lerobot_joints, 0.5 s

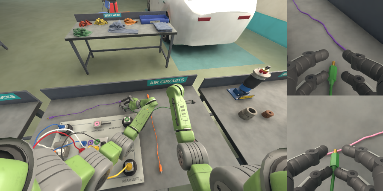R joints -5 -17 73 49 22 -135 -129, 489 -274 73, -2 -46 -89, -100 4 0, 19, tips 19 -17 147, 18 18 147, -18 6 144, -18 -12 147. L joints -29 18 13 60 -18 -126 -131, 565 182 52, 26 85 -46, 96 -29 0, 19, tips 18 18 147, 18 -17 146, -18 -18 147, -18 18 147. Torso joints 675. Base. Camera 109 2 736, 63 2 -78, 3 -100 0
{"right_j1.pos": -5.4, "right_j2.pos": -17.3, "right_j3.pos": 73.1, "right_j4.pos": 48.8, "right_j5.pos": 22.4, "right_j6.pos": -135.2, "right_j7.pos": -129.4, "right_grip.pos": 15, "right_thumb_x.pos": 18.5, "right_thumb_y.pos": -17.2, "right_thumb_z.pos": 146.6, "right_index_x.pos": 18.4, "right_index_y.pos": 17.6, "right_index_z.pos": 146.8, "right_middle_x.pos": -18.4, "right_middle_y.pos": 5.7, "right_middle_z.pos": 143.8, "right_ring_x.pos": -18.4, "right_ring_y.pos": -11.6, "right_ring_z.pos": 146.9, "left_j1.pos": -28.7, "left_j2.pos": 18.2, "left_j3.pos": 13.0, "left_j4.pos": 60.3, "left_j5.pos": -18.0, "left_j6.pos": -126.2, "left_j7.pos": -131.4, "left_grip.pos": 15, "left_thumb_x.pos": 18.4, "left_thumb_y.pos": 17.8, "left_thumb_z.pos": 146.8, "left_index_x.pos": 18.4, "left_index_y.pos": -17.3, "left_index_z.pos": 146.3, "left_middle_x.pos": -18.4, "left_middle_y.pos": -17.6, "left_middle_z.pos": 146.7, "left_ring_x.pos": -18.4, "left_ring_y.pos": 17.6, "left_ring_z.pos": 146.7, "t1.pos": 675.2, "forward.pos": 0.0, "left.pos": 0.0, "turn_left.pos": 0.0}

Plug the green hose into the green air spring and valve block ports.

{"right_j1.pos": -5.4, "right_j2.pos": -17.3, "right_j3.pos": 73.1, "right_j4.pos": 48.7, "right_j5.pos": 22.4, "right_j6.pos": -135.2, "right_j7.pos": -129.4, "right_grip.pos": 15, "right_thumb_x.pos": 18.5, "right_thumb_y.pos": -17.2, "right_thumb_z.pos": 146.6, "right_index_x.pos": 18.4, "right_index_y.pos": 17.6, "right_index_z.pos": 146.9, "right_middle_x.pos": -18.4, "right_middle_y.pos": -10.2, "right_middle_z.pos": 135.1, "right_ring_x.pos": -18.4, "right_ring_y.pos": 1.1, "right_ring_z.pos": 141.7, "left_j1.pos": -29.9, "left_j2.pos": 20.9, "left_j3.pos": 9.1, "left_j4.pos": 53.9, "left_j5.pos": -22.0, "left_j6.pos": -124.2, "left_j7.pos": -125.8, "left_grip.pos": 15, "left_thumb_x.pos": 18.4, "left_thumb_y.pos": 17.7, "left_thumb_z.pos": 146.1, "left_index_x.pos": 18.4, "left_index_y.pos": -17.3, "left_index_z.pos": 146.5, "left_middle_x.pos": -18.4, "left_middle_y.pos": -17.7, "left_middle_z.pos": 146.2, "left_ring_x.pos": -18.4, "left_ring_y.pos": 17.7, "left_ring_z.pos": 146.2, "t1.pos": 675.2, "forward.pos": 0.0, "left.pos": 0.1, "turn_left.pos": 0.0}
